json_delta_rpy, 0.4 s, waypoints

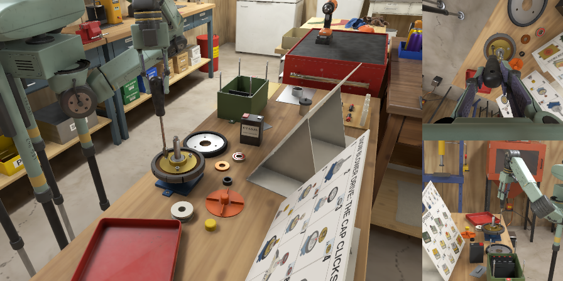R 558 -114 285, 7 -16 -99, 92 38 1, 31. Base. Camera 856 -794 570, -20 83 -53, 98 22 -2

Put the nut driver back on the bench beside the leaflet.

{"arm": {"position": {"x": 2.1, "y": -20.5, "z": 9.1}, "rotation": {"roll": -2.7, "pitch": 0.3, "yaw": 3.2}, "grip": 0.18}}
